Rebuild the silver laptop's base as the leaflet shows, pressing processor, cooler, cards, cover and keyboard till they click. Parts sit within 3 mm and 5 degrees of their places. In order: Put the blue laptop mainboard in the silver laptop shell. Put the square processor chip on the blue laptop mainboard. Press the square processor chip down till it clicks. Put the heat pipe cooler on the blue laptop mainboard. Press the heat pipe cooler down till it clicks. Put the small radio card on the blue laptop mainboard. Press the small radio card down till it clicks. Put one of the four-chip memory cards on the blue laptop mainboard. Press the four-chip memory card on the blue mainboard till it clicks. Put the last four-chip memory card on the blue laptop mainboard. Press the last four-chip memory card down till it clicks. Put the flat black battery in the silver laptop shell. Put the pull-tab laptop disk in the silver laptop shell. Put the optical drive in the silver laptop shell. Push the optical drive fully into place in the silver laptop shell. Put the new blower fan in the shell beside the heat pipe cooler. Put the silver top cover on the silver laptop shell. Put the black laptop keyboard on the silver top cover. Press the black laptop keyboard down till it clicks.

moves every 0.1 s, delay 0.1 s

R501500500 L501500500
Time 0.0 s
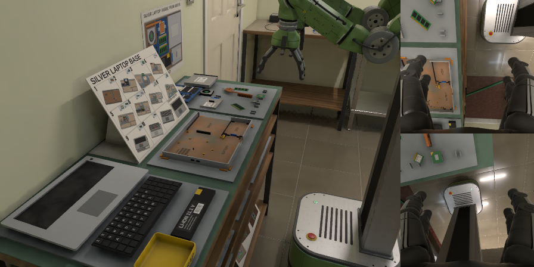C528 R597594618495600499552504585126t518426647i518574647m482574647r482426647e670560603 L570594544498600506593504463126t518574647i518426647m482426647r482574647e635562509

B503496500
B512487500
B523475501
B532466501
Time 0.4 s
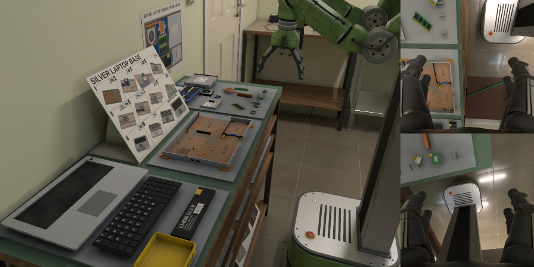C528 R596593622494600499552503585126t518426647i518574647m482574647r482426647e668561609 L568594548497600507593505463126t518574647i518426647m482426647r482574647e632563516

B535462501
R497502506 L497500506 B533464500
B527471500
B516482500
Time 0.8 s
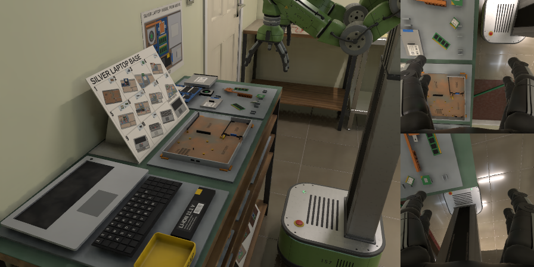C528 R586595645495600498552505585126t518426647i518574647m482574647r482426647e660560628 L559594571498600505593504463126t518574647i518426647m482426647r482574647e624562534

hold
hold
hold
hold
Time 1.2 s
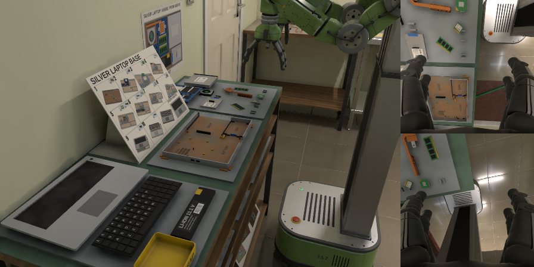C528 R587593643495600499552504585126t518426647i518574647m482574647r482426647e660560630 L560594569497600506593505463126t518574647i518426647m482426647r482574647e624562536

hold
hold
hold
hold
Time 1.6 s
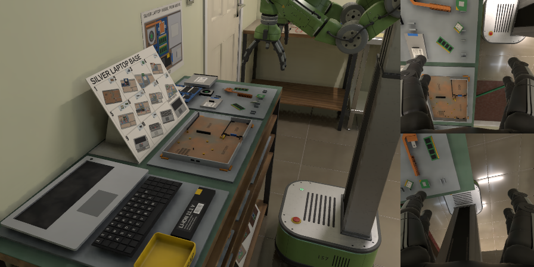C528 R586594645495600498552504585126t518426647i518574647m482574647r482426647e659560630 L559594571498600505593504463126t518574647i518426647m482426647r482574647e624562536

hold
hold
hold
hold
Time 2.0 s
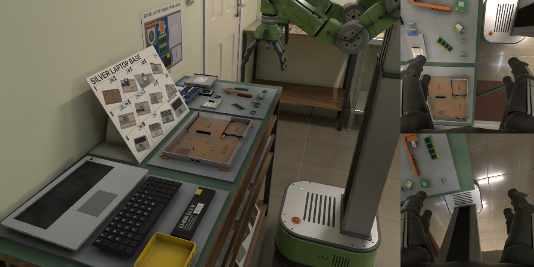C528 R587594644495600499552504585126t518426647i518574647m482574647r482426647e659560630 L559594570498600506593504463126t518574647i518426647m482426647r482574647e624562536

hold
hold
hold
hold
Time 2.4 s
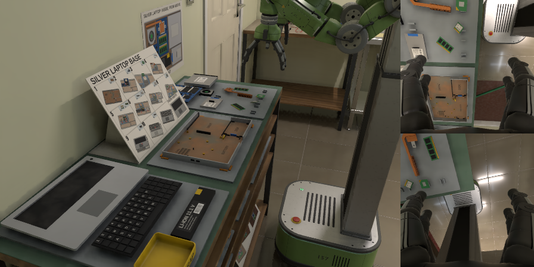C528 R586594645495600498552504585126t518426647i518574647m482574647r482426647e659560630 L559594571498600506593504463126t518574647i518426647m482426647r482574647e624562536

hold
hold
hold
R486499505501501504500 L487500507502500504500t500498500i500502500m500502500r500498500
R470498511503503508500 L472500514504500508500t500492500i500508500m500508500r500492500
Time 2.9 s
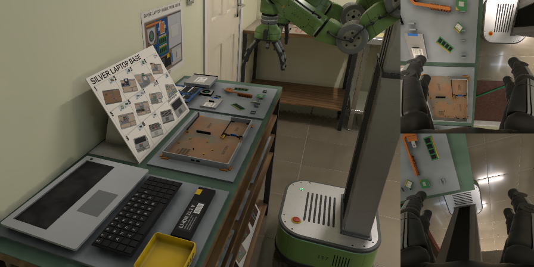C528 R586594645494600499552504585126t518426647i518574647m482574647r482426647e658562630 L559594571497600506593505463126t518574647i518426647m482426647r482574647e623564537

R454497517505505512500 L456501521506500512500t500488500i500512500m500512500r500488500
R443497521506506515500e481513504 L446501526507499515500t500489500i500511500m500511500r500489500e468527516
R437495526506507518500 L440501530509499517500t500491500i500511500m500511500r500489500
R437493529506509520500 L440501531510500518500t500494500i500511500m500511500r500489500
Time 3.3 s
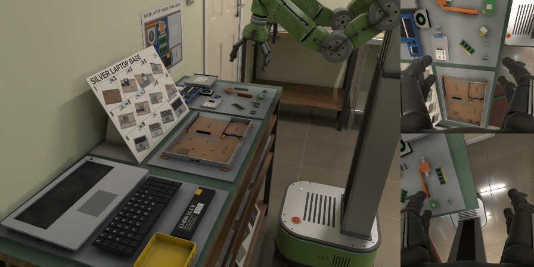C528 R565593653477597507557508582126t518426647i518574647m482574647r482426647e645566633 L539595580480597514591524465107t518561647i518439647m482439647r482562647e609575543

R441491534507511522500 L440500532510500519500t500495500i500511500m500511500r500489500
R447489539506513524500e488511504 L441501532510499520500t500495500i500511500m500511500r500489500e480513511
R458486548505517525500 L442502533510499520500t500494500i500511497m500511497r500489497
R471483555504521524500 L444503534509499518500t500492500i500511493m500511493r500489493
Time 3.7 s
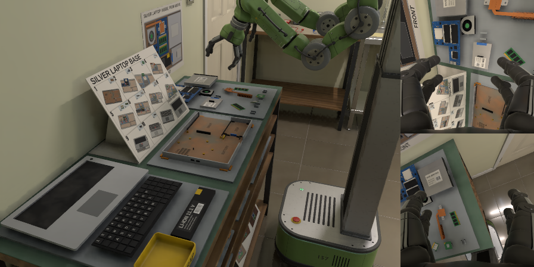C528 R540590668452586520566520572126t518426647i518574647m482574647r482426647e636571636 L512596594456586526581550470087t518554647i518451647m482451647r482549647e598581549

R492480560502523521500 L446504538t500492500i500512488m500512488r500488488
R510479562501524517500 L449506540501500502500t500491497i500512486m500512486r500488486
R521479560501525510500 L462506533493500488500t500491494i500510490m500510490r500490490
R523480554501524504500 L476504524487499477500t500491491i500504495m500504495r500497495
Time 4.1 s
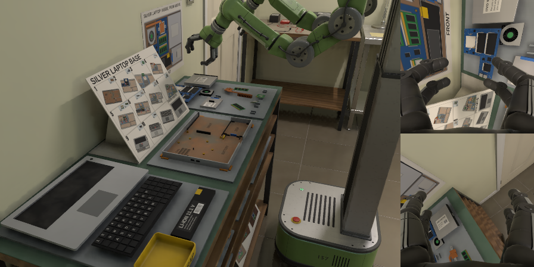C528 R538581694442571540579538548126t518426647i518574647m482574647r482426647e635573640 L490598610449581528577557473061t518544646i518468634m482468634r482532634e581574560

R515485539501518500500 L485500516485499474500t500490488i500502499m500502499r500498499
R505490526502512497500 L488499511486500476500t500489490
R500493515502508497500 L490499508489500480500t500489497i500511496m500511496r500489496
R500495506 L491498506491500484500t500503501i500501500m500501500r500499500
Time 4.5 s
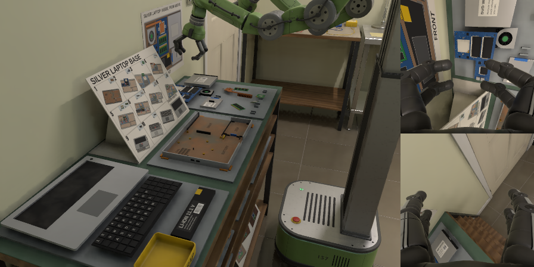C528 R542576710453571553588536529126t518426647i518574647m482574647r482426647e630570644 L483600617482598509592520465044t518531633i518471631m482471631r482529631e559549574

L494497503494500489500t500502498
L499496500497500495500t500501497
Lt500497497
L502498499t500495499i500510496m500510496r500490496
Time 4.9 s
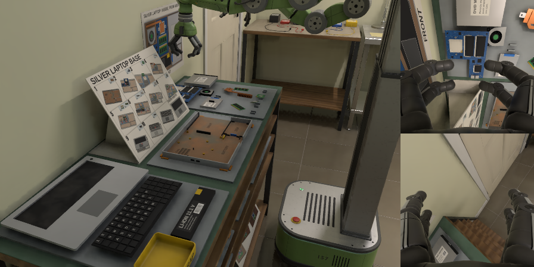C528 R542576711455571555589536527126t518426647i518574647m482574647r482426647e630570644 L481600618496600501593504465043t518530631i518472631m482472631r482528631e551536578

Lt500502500i500499500m500499500r500501500
Lt500500499r500502500
hold
hold
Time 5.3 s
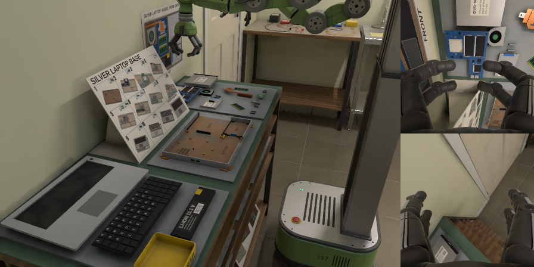C528 R542575711455571555589536528126t518426647i518574647m482574647r482426647e630570644 L481600618496600501593505465041t518530631i518473630m482473630r482527630e551536578

L503498498t500499500i500499500m500499500
L503498497
hold
hold
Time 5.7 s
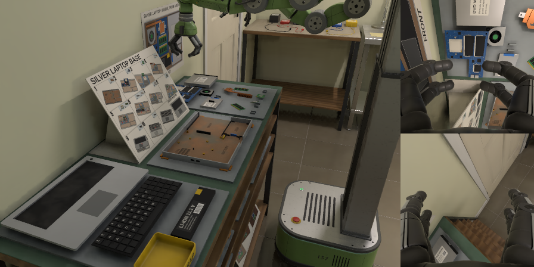C528 R542575711455571555589536528126t518426647i518574647m482574647r482426647e630570644 L482599618495600501593505465041t518528630i518471631m482471631r482529630e552537578

hold
R501501499 L502500499
R501505499e498505501 L502505499e498504501
R501512499e498513501 L502512499e498511501
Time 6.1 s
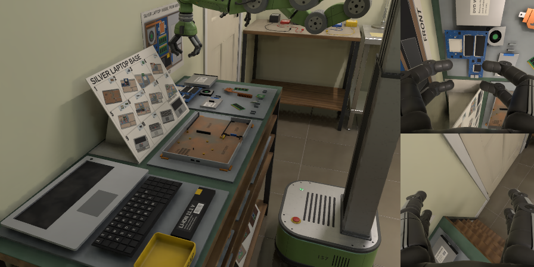C528 R542576711455571555589536528126t518426647i518574647m482574647r482426647e630570644 L482600618495600501593505465041t518528630i518471631m482471631r482529630e552537578

R501519499e498519501 L501519499e498517500
R501525500e499523500 L501524499e498520500
R501526500e499524500 L501526498e499522500
R501524499e499524500 L502524498e499522500
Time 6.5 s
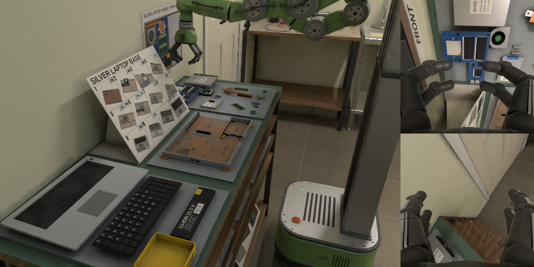C528 R542587711455571554589536528126t518426647i518574647m482574647r482426647e630580644 L482611618496600501593505465041t518528630i518471631m482471631r482529630e552546578

R501523499e499522500 L502522499e499521500
R501521499e498521501 L502521499e499520501
R501521499e498522501 L501521499e498520500
R501520499e498522501 L501521498e498521500
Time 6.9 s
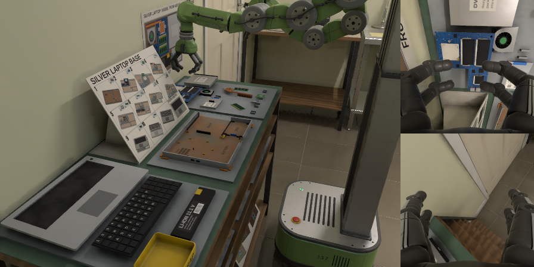C528 R542596711455571555589536528126t518426647i518574647m482574647r482426647e630589644 L482620618495600501593505465041t518528630i518471631m482471631r482529630e552556578

R501521499e498522501 L502521498e499521500
R501520499e498521501 L502520499e499519500
R501518499e498520501 L502518499e499518501
R501513499e496517502 L502513499e499517500
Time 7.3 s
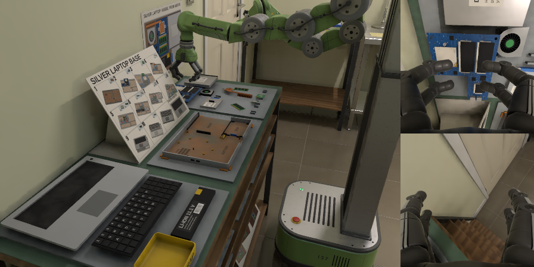C528 R542605711455571555589536528126t518426647i518574647m482574647r482426647e630598644 L482629618496600501593505465041t518528630i518471631m482471631r482529630e552565578

R501506499e496510502 Le498511500
hold
L501498499
hold
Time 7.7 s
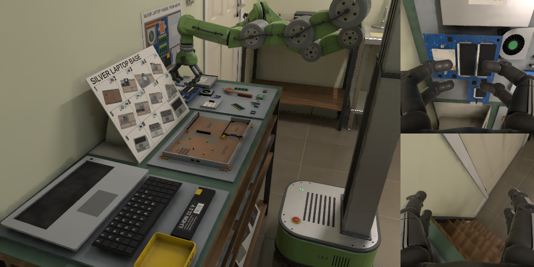C528 R542607711455571555589536528126t518426647i518574647m482574647r482426647e630601644 L482631618495600501593505465041t518528630i518471631m482471631r482529630e552568578

hold
L501509498
L501517498
L502518497
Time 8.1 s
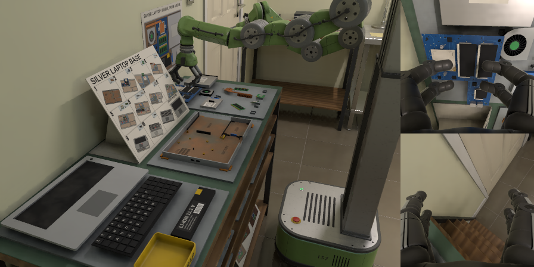C528 R542607711455571555589536528126t518426647i518574647m482574647r482426647e630601644 L482634618496600501593505465041t518528630i518471631m482471631r482529630e551569578

L502514498
L501511498
L501508499501500500500
L502504499
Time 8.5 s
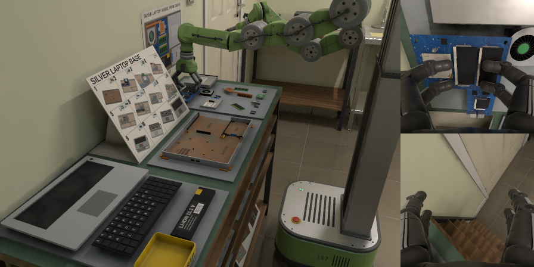C528 R542607711455571555589536528126t518426647i518574647m482574647r482426647e630601644 L481639618496600502593505465041t518528630i518471630m482471631r482529630e551569578

hold
L502502498r500500501
Lt500498500i500503500m500503500r500498501
Lt500495500i500505500m500505500r500496501
hold
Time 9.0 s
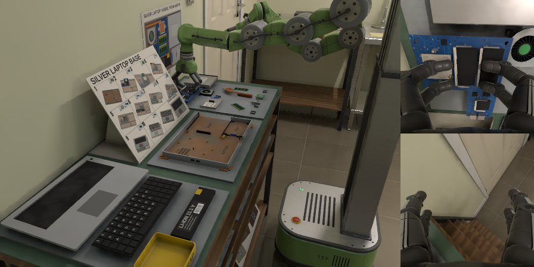C528 R543607711455571555589536528126t518426647i518574647m482574647r482426647e630601644 L481640618496600502593505465037t518526630i518473630m482473631r482527630e551569578

Li500505500m500505500r500496501
Lt500503501i500500501m500501500r500496501
Lt500502500i500501499m500502499r500499500
Lt500499499i500505498m500505498r500496499
Lt500496498i500508496m500508496r500493497
L502501499t500495498i500509496m500509496r500492497
L502498499
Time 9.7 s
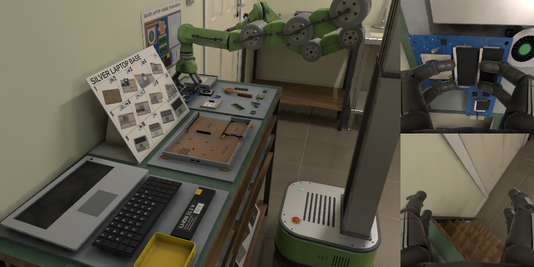C528 R542607711455571555589536528126t518426647i518574647m482574647r482426647e630601644 L481640618496600502593505465035t518525630i518475630m482475630r482525630e551569578

L502494499t500496499
L502487499
L502483498r500491497
L502487498i500508497
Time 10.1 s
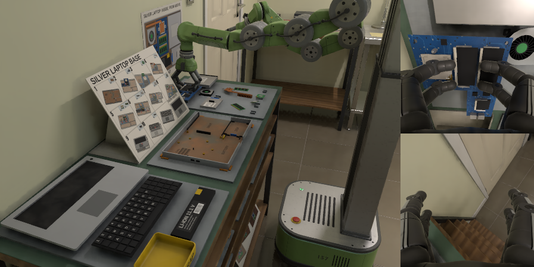C528 R542607711455571555589536528126t518426647i518574647m482574647r482426647e630601644 L481636618496600502593505465034t518526630i518476630m482476630r482525630e552570577

hold
hold
hold
L515496494
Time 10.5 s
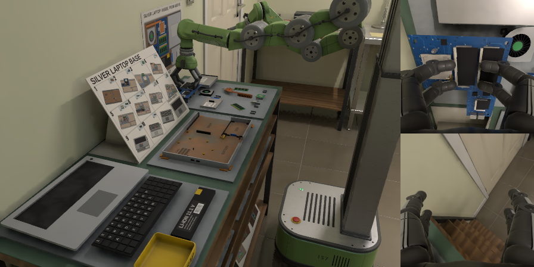C528 R542607711455571555589536528126t518426647i518574647m482574647r482426647e630601644 L481635617496600502593505465034t518526630i518476630m482476630r482525631e551569577

L530494487
L543493476
L548490466
L546490454499500499500
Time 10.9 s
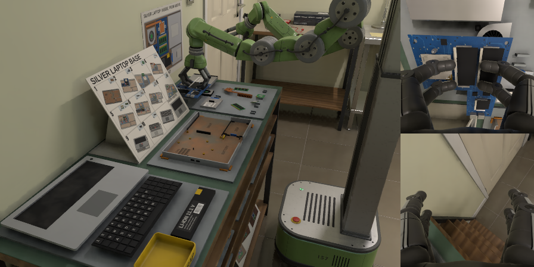C528 R542607711455571554589536528126t518426647i518574647m482574647r482426647e630601644 L497632609494600503593506465034t518526630i518476630m482476630r482525631e566587569

L539491445
L527494438
L518496433
L510496431
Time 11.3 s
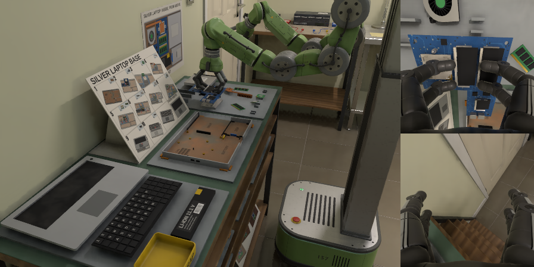C528 R542607711455571554589536528126t518426647i518574647m482574647r482426647e630601644 L509629584494600503593506465034t518526630i518476630m482476630r482525631e579594555

L504497430498500498500
L498499430
L495501431
L491502431
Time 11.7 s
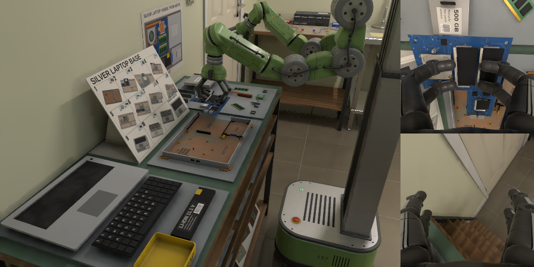C528 R542607711455571555589536528126t518426647i518574647m482574647r482426647e629601644 L509628555496600502593505464034t518526630i518476630m482476630r482525631e583593544

L489503430499500499500
L487504431
L486506432
L486509436498499500500
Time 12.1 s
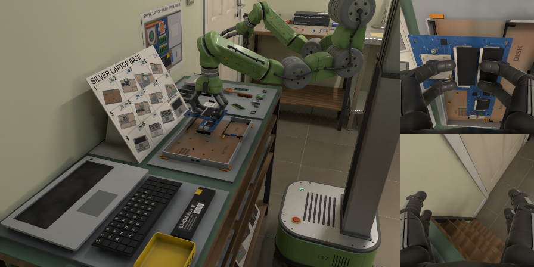C528 R542607711455571555589536528126t518426647i518574647m482574647r482426647e629601644 L503631526497600502593504464034t518526630i518476630m482476630r482525631e578592534

L487511441
L492511453499500500500
L496510468
L499506484
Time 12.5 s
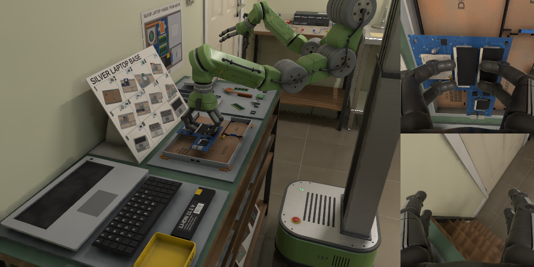C528 R542607710455571555589536528126t518426647i518574647m482574647r482426647e630601644 L499636506498600502593502465034t518526630i518476630m482476630r482525631e572592525

L501502495
hold
hold
Lt500495497m500508497r500490495
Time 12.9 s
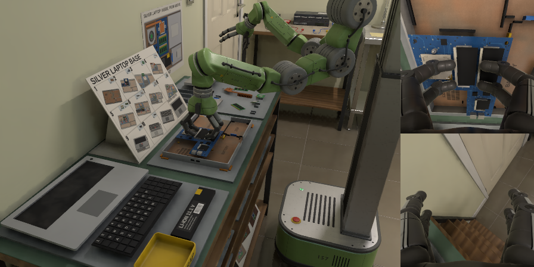C528 R542607711455571555589536528126t518426647i518574647m482574647r482426647e629601644 L499637505498600501593503465034t518526630i518476630m482476630r482525631e573593525

hold
hold
L501498501
hold
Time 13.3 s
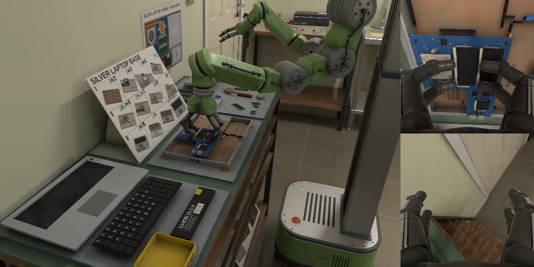C528 R542607711455571555589536528126t518426647i518574647m482574647r482426647e629601644 L499637505498600501593503465034t518525630i518475631m482475631r482525630e573593525

L501498501
L501498501
hold
L501500500
L501505500
L501508501
L501508501
